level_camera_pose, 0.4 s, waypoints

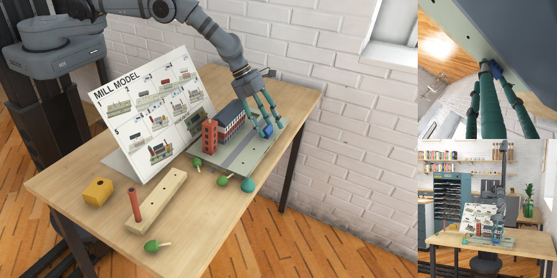R 208 595 830, 48 82 -32, -69 58 44, 62. Base. Camera 650, 0 61 79, 100 0 0
R552649458548582468431558544062 B500500500

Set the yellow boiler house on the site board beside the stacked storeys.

R541632458548582469435557551062
